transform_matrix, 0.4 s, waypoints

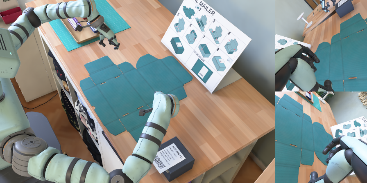R 573 -226 138, 2 9 -100, 53 84 9, 29, tips 13 10 92, 13 68 92, 6 37 62. L 561 142 168, 2 -9 -100, -53 84 -9, 29, tips 13 -11 92, 13 -67 91, 5 -37 62. Base. Camera 145 -790 1108, 32 54 -78, 86 -51 0
right matrix: -0.846 0.533 0.017 0.573 0.532 0.842 0.093 -0.226 0.036 0.088 -0.995 0.138; gripper: 0.029; thumb: 0.013 0.010 0.092; index: 0.013 0.068 0.092; middle: 0.006 0.037 0.062
left matrix: -0.848 -0.530 0.018 0.561 -0.529 0.844 -0.093 0.142 0.034 -0.088 -0.996 0.168; gripper: 0.029; thumb: 0.013 -0.011 0.092; index: 0.013 -0.067 0.091; middle: 0.005 -0.037 0.062
base: 0.000 0.000 0.000

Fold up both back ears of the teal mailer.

right matrix: -0.990 0.144 0.006 0.619 0.143 0.981 0.130 -0.179 0.012 0.130 -0.991 0.105; thumb: 0.013 0.011 0.091
left matrix: -0.991 -0.137 0.010 0.617 -0.137 0.983 -0.124 0.161 0.007 -0.124 -0.992 0.111; thumb: 0.013 -0.011 0.091; index: 0.013 -0.068 0.091
